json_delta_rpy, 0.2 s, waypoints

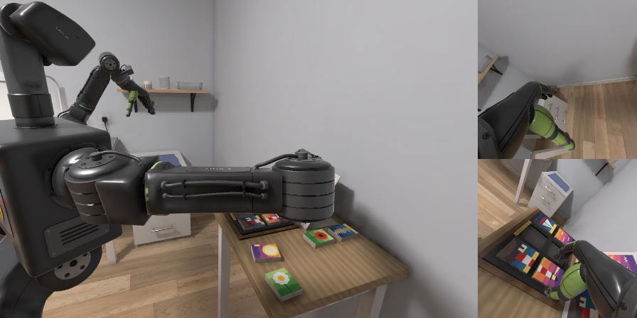R 520 -299 48, 1 -1 -100, 53 85 0, 59, tips 15 9 125, 24 82 125, 6 82 126, -10 43 56, -22 42 51. L 476 349 306, 0 0 -100, -100 0 0, 96, tips 15 12 123, 21 -106 124, 4 -106 125, -13 -107 122, -28 -104 102. Base. Camera -131 -610 447, 78 55 -30, 59 -81 3

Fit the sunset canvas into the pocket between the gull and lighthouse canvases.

{"right": {"position": {"x": -15.6, "y": -6.2, "z": 10.2}, "rotation": {"roll": 0.2, "pitch": 0.2, "yaw": 7.5}, "grip": 0.75, "thumb": {"thumb_x": 0.0, "thumb_y": -7.7, "thumb_z": 0.0}, "index": {"index_x": 0.0, "index_y": 9.1, "index_z": 0.0}, "middle": {"middle_x": 0.0, "middle_y": 9.7, "middle_z": 0.0}, "ring": {"ring_x": 0.0, "ring_y": -1.5, "ring_z": 4.0}, "little": {"little_x": 0.5, "little_y": -1.5, "little_z": 3.0}}, "left": {"position": {"x": -0.1, "y": 0.2, "z": 0.0}, "rotation": {"roll": 0.0, "pitch": -0.1, "yaw": 0.0}}, "base": {"forward": 0.0, "left": 0.1, "turn_left": 0.0}}
